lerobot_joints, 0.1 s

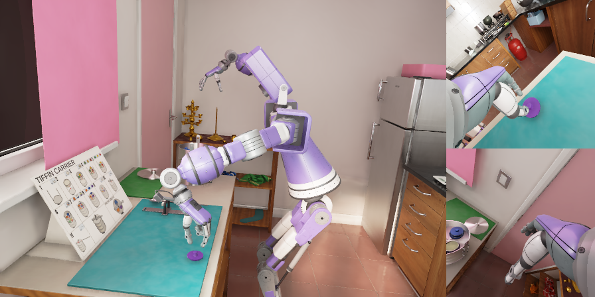R joints 19 124 32 90 115 -76 17, 464 -370 479, 0 0 -100, 100 0 0, 96, tips 15 -12 123, 21 106 124, 4 106 125, -13 107 122. L joints 116 67 -122 51 90 -99 148, 350 631 65, -1 1 -100, 97 -26 -1, 16, tips 15 -25 124, 15 -68 125, 6 -43 74, -10 -40 66. Torso joints 446. Base. Camera 197 1581 623, 9 -97 -24, -99 -10 6
{"right_j1.pos": 18.8, "right_j2.pos": 123.7, "right_j3.pos": 32.2, "right_j4.pos": 89.5, "right_j5.pos": 115.0, "right_j6.pos": -75.9, "right_j7.pos": 17.3, "right_grip.pos": 100, "right_thumb_x.pos": 14.9, "right_thumb_y.pos": -12.0, "right_thumb_z.pos": 123.1, "right_index_x.pos": 21.1, "right_index_y.pos": 105.6, "right_index_z.pos": 124.2, "right_middle_x.pos": 3.9, "right_middle_y.pos": 106.3, "right_middle_z.pos": 125.3, "right_ring_x.pos": -12.5, "right_ring_y.pos": 106.7, "right_ring_z.pos": 121.6, "left_j1.pos": 116.2, "left_j2.pos": 67.1, "left_j3.pos": -121.8, "left_j4.pos": 51.5, "left_j5.pos": 89.6, "left_j6.pos": -99.0, "left_j7.pos": 147.8, "left_grip.pos": 17, "left_thumb_x.pos": 14.5, "left_thumb_y.pos": -25.0, "left_thumb_z.pos": 124.4, "left_index_x.pos": 15.1, "left_index_y.pos": -68.4, "left_index_z.pos": 125.4, "left_middle_x.pos": 6.2, "left_middle_y.pos": -43.4, "left_middle_z.pos": 74.0, "left_ring_x.pos": -9.9, "left_ring_y.pos": -40.0, "left_ring_z.pos": 66.2, "t1.pos": 445.6, "forward.pos": 0.0, "left.pos": 0.0, "turn_left.pos": 0.0}

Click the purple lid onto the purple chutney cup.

{"right_j1.pos": 18.8, "right_j2.pos": 123.7, "right_j3.pos": 32.2, "right_j4.pos": 89.5, "right_j5.pos": 115.0, "right_j6.pos": -75.9, "right_j7.pos": 17.3, "right_grip.pos": 100, "right_thumb_x.pos": 14.9, "right_thumb_y.pos": -12.0, "right_thumb_z.pos": 123.1, "right_index_x.pos": 21.1, "right_index_y.pos": 105.6, "right_index_z.pos": 124.3, "right_middle_x.pos": 3.9, "right_middle_y.pos": 106.3, "right_middle_z.pos": 125.3, "right_ring_x.pos": -12.6, "right_ring_y.pos": 106.7, "right_ring_z.pos": 121.6, "left_j1.pos": 115.4, "left_j2.pos": 66.7, "left_j3.pos": -121.7, "left_j4.pos": 50.8, "left_j5.pos": 89.9, "left_j6.pos": -98.5, "left_j7.pos": 147.6, "left_grip.pos": 16, "left_thumb_x.pos": 14.6, "left_thumb_y.pos": -24.9, "left_thumb_z.pos": 124.4, "left_index_x.pos": 14.8, "left_index_y.pos": -68.6, "left_index_z.pos": 125.4, "left_middle_x.pos": 6.0, "left_middle_y.pos": -43.4, "left_middle_z.pos": 74.1, "left_ring_x.pos": -9.9, "left_ring_y.pos": -40.1, "left_ring_z.pos": 66.5, "t1.pos": 445.6, "forward.pos": 0.1, "left.pos": -0.1, "turn_left.pos": 0.0}
